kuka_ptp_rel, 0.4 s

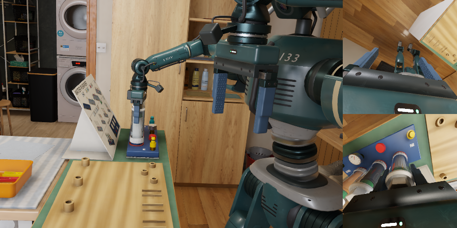R joints 65 111 -85 105 -86 70 23, 245 -578 143, 0 0 -100, 50 87 0, 56. L joints 140 50 -116 116 123 -90 59, 362 207 374, 0 0 -100, 0 -100 0, 110. Torso joints 478. Base. Camera 713 658 515, -43 -87 -25, -90 43 7

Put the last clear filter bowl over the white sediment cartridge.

R: PTP_REL {A1 0.90, A2 -0.15, A3 -0.41, A4 -0.02, A5 -0.37, A6 0.72, A7 49.26}
R: GRIP(50.1)
L: PTP_REL {A1 0.08, A2 -0.01, A3 0.06, A4 -0.07, A5 0.10, A6 -0.11, A7 -0.03}
SET_torso({t1 -0.9})
